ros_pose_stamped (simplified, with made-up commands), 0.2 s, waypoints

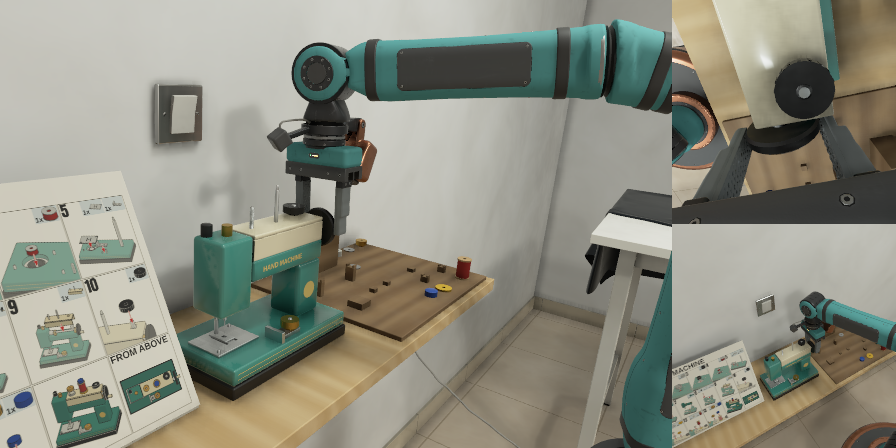R 529 208 174, -4 0 -100, 99 10 -5, 59. Base. Camera -19 846 405, 61 -75 -27, -76 -65 7
pose: {position: {x: 0.5290, y: 0.2079, z: 0.1736}, orientation: {x: -0.672, y: -0.740, z: 0.017, w: 0.015}}
gripper: {position: 0.0589}
base: {forward: 0.0000, left: 0.0000, turn_left: 0.000}

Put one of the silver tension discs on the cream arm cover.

pose: {position: {x: 0.5295, y: 0.2080, z: 0.1734}, orientation: {x: -0.671, y: -0.739, z: 0.045, w: 0.040}}
gripper: {position: 0.0562}
base: {forward: 0.0000, left: 0.0003, turn_left: 0.000}
